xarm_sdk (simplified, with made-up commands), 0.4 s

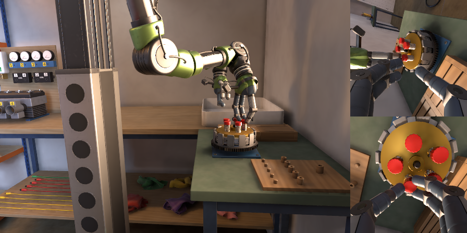R 424 29 969, 0 0 -100, -46 89 0, 9, tips 0 -14 144, 12 14 146, -12 11 146. L 361 175 1015, 9 -87 -48, -20 46 -87, 20, tips 0 19 146, 12 -18 146, -12 -18 147. Base. Camera 296 -873 1167, -13 97 -20, 99 12 -3
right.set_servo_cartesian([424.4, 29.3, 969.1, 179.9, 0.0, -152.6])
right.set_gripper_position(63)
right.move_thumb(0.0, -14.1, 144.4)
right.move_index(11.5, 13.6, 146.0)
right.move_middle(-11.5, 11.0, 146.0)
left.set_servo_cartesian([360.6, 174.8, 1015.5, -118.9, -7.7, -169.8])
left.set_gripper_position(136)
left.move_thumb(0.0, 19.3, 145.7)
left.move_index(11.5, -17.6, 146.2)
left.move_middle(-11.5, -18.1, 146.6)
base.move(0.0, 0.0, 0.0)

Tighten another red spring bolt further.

right.set_servo_cartesian([417.6, 31.1, 994.0, 180.1, 0.2, -143.5])
right.set_gripper_position(42)
right.move_thumb(0.0, -15.2, 144.5)
right.move_index(11.5, 14.8, 146.3)
right.move_middle(-11.5, 12.4, 146.4)
left.set_servo_cartesian([361.0, 174.7, 1015.3, -119.0, -7.7, -169.8])
left.set_gripper_position(138)
left.move_thumb(0.0, 19.6, 145.8)
left.move_index(11.5, -17.2, 146.1)
left.move_middle(-11.5, -18.5, 146.7)
base.move(0.1, -0.1, 0.0)
